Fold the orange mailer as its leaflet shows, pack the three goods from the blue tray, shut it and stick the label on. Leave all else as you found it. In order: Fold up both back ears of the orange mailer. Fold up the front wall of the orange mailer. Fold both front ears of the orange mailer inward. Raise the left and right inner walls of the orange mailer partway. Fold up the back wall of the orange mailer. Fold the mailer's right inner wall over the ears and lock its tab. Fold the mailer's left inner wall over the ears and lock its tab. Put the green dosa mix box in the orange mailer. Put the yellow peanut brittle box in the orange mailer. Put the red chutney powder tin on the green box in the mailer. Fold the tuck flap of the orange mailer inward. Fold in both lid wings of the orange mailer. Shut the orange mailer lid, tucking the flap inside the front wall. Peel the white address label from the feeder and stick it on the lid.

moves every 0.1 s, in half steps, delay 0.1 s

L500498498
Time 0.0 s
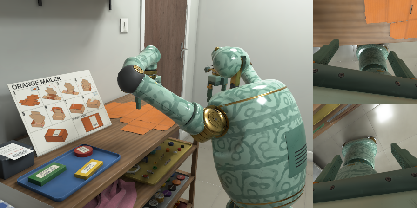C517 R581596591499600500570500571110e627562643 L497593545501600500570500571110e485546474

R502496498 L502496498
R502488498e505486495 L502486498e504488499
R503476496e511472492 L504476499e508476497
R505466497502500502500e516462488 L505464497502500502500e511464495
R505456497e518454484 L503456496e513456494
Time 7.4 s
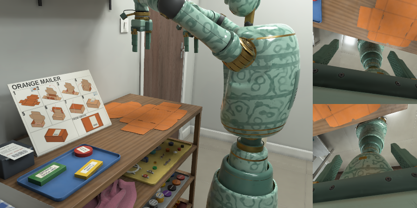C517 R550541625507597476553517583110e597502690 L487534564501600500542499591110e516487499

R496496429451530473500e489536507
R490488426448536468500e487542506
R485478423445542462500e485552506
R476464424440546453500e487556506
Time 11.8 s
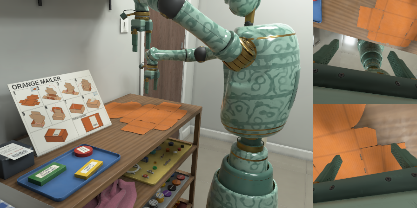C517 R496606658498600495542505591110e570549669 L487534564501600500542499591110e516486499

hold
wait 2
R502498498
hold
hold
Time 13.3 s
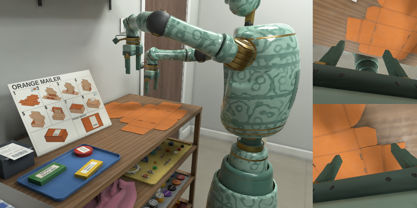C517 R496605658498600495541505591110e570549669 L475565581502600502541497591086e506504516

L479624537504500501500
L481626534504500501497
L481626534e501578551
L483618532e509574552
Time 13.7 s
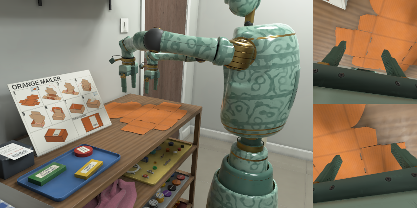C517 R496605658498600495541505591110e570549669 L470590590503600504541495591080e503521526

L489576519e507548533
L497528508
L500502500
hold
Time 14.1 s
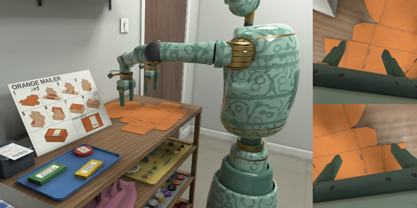C517 R496605658498600495541505591110e570549670 L467606594503600504541495591080e504531534

hold
hold
R502532502500500500476 L499538496502500500493
R503566507498500500460 L495576491504500499490
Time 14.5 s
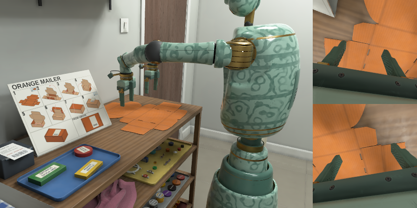C517 R496606658498600495541506591108e570549670 L467607594502600505542495591080e504531534

R505582507 L495594491
R503576507 L495582493
R503564505500500502500 L501562496
R502552500 L502546498
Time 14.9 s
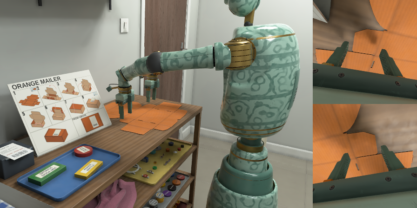C517 R497622659498600494542506591070e570555666 L466625592503600506542493591070e506542536

R502540500 L500536500
R500530500 L500528500
R500516500 L502516500
L502518500
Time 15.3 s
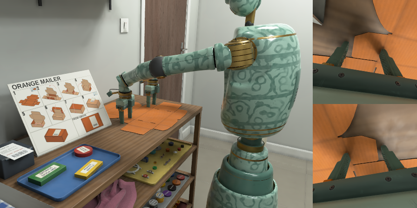C517 R497628659497600494541507591070e569559662 L466630592502600506542494591070e508547538

hold
hold
R497510493 L503512505
R493506489 L507506511505500497500
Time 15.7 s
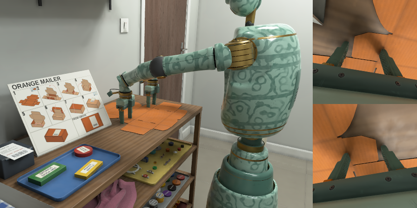C517 R497629659498600495542505591070e569559662 L466630592501600504542495591070e508547539

R492502483 L510502518
R489500478 L511498522
R492498483 L510496518
R497496490 L507494507
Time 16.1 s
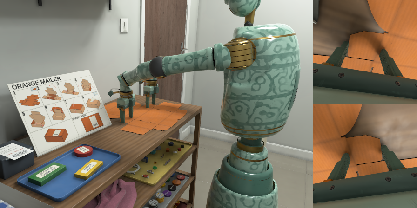C517 R496629657498600496542505591071e568559661 L467630594502600505542495591071e509547540

R510494485 L516494502e492484483
R521494479 L529494496
R530494476 L538494491
R530494476 L538494491
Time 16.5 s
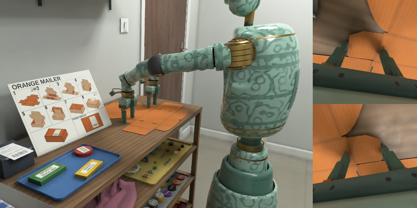C517 R499628656498600495542505591071e571560664 L470629593502600505542494591071e507545537

R532496474 L538494491
R528494476 L533492493
R517482480 L526482500
R505468482 L517470508
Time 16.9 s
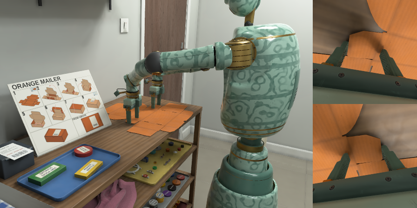C517 R505627653498600495542505591071e577562670 L476628590502600505541494591071e505541530

R495464481 L512464516
R491464477 L512464518
R490466472 L513466522
R492472475494498501497 L513472520505500497497
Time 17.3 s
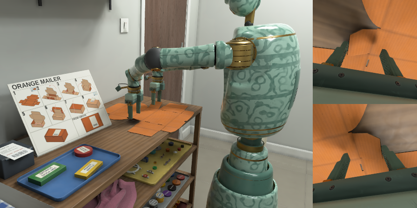C517 R505620651498600495542505591072e576559672 L478621592502600505541494591071e504537529

R501488496485498506497 L504488501513500494497
R512502518474500512497 L491502479524500487497
R517508535467500516497 L483508463535500483497
R519506537463500519497 L483508461539500481497e500532415
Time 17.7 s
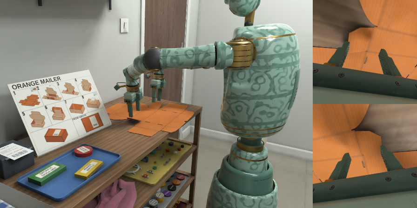C517 R505619652493598484541518589066e579559675 L477619590508598516541482590066e503537524

R514516528461500519497 L488516470539500483497
R509528520463500517497 L491526480537500483497
R505528507476500511497 L495528491524500489497
R500520498491500505497 L500522500511500495497
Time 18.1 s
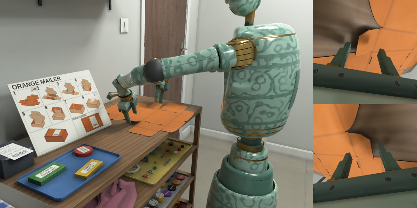C517 R508623658482589459537545581060e590565680 L475624585519589541537455581060e504545510

R496508487498500502497 L506508513502500500497
R493496479500500500497 L511494520500500500497
R488476472498500502497 L514474526502500498497
R485458466493500503497 L516458533507500497497
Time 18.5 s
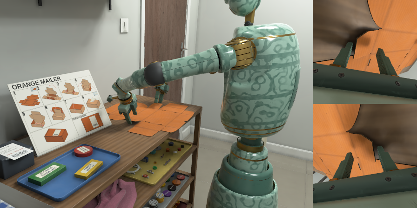C517 R507624655481588457537547580054e590567679 L476625588520588543537452580054e505548511

R482456457 L521456539
R479466451498500502497 L525464548502500500497
R473478446 L527478554
R474490444500500500496 L528490557500500500496
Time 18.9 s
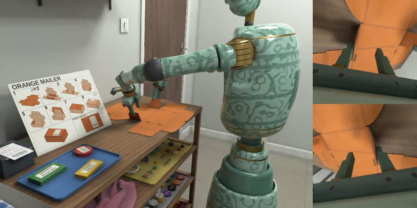C517 R503616646479587455536549579049e587565678 L480617596520587545536450579049e504545513

R474508444505500497500 L529508555494500501500e501494553
R477524448511500495500 L525524550489500505500e503496561
R480538457517500492500 L522538544485500508500
R486542468517500492500 L518542533482500510500
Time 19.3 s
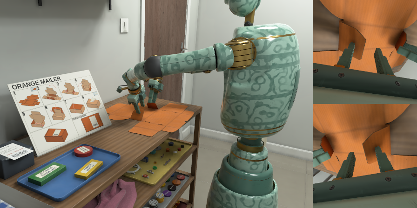C517 R497619635482590460537544582045e580565671 L485619607519590540537455582045e504544523

R493528481513500496500 L509528520
R499506494 L503506507
R505480509 L497480490500500500500
R510462518500500500500e508478527 L493462479
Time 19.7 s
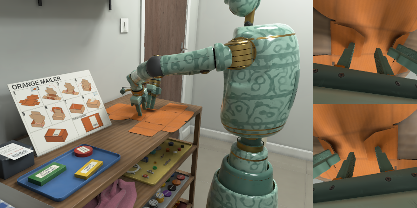C517 R496623632485593466539537585045e575565666 L487624611516593534539462584045e506545532

R514458530502500498500 L486458468495500503500
R519464537507500495500 L483464461491500505500
R522470544511500493500 L480470457487500504500
R522474544513500494500 L478476454487500506500
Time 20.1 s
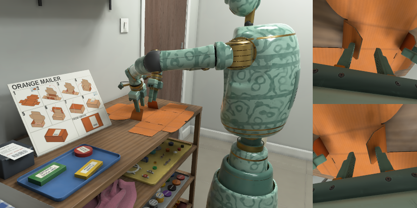C517 R499615638486594470539533586045e577561671 L484616604513594530539467586045e504539526

R514484528509500495500 L488486472491500505500
R507494511 L496494487
L500500498
hold
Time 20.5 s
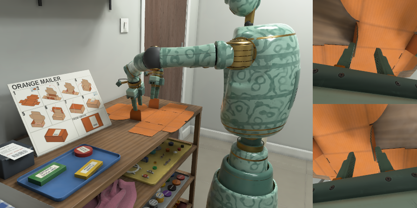C517 R501613643489596475540528587045e578558675 L481613599511596526540472587045e503536523

hold
hold
R514478486512488500500 L506480501493500503500
R532462472522474499500 L512464502487500504510
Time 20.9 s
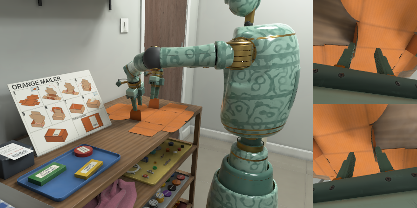C517 R501612643489596475540527588045e578558675 L481613599511596525540472587045e503536523

R553470465526458502500 L523466505482500499500
R569494467524448503503 L536486505481502493511
R577506471523442505500 L541500508479502489500
R579508469523440507500 L544504506480502487511
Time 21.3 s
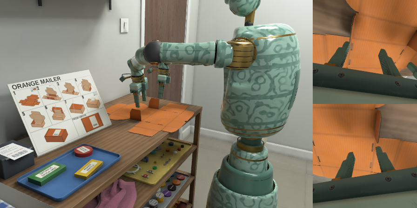C517 R513608637492599490510511599048e580555678 L487608600513598513540483590066e503530528

R579508469521440507500 L544504506480502485500
R577506469521440507500 L544506504480502487507e513500548
R576506466521440507500 L542512504483502490500e512502540
R577508467521442505503 L540520500487502490506
